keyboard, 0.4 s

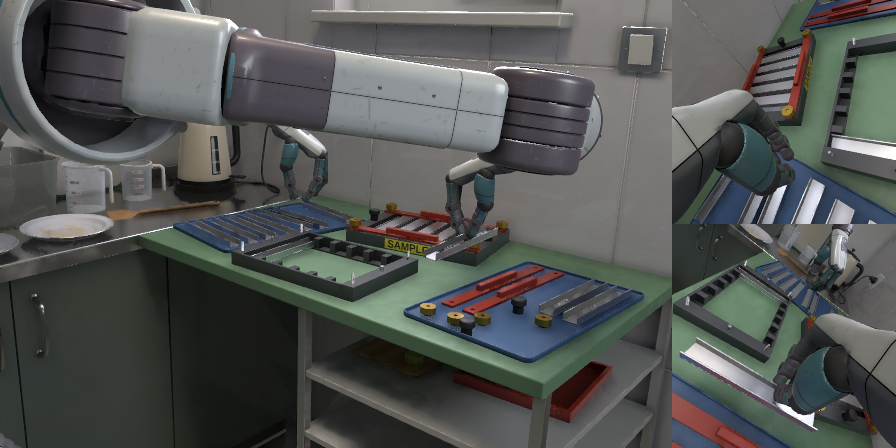R 259 368 1304, -1 100 4, -75 -3 66, 0, tips 21 50 153, 30 67 155, 6 67 154. L -72 372 1587, -11 99 -2, -99 -11 -5, 7, tips 21 -45 153, 30 -71 155, 6 -72 155. Base. Camera 477, 1 27 96, 100 -2 0

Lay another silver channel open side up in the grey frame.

R> a83 f1 w14 i3 q2 j2 L> a2 w54 i1 q17 l1
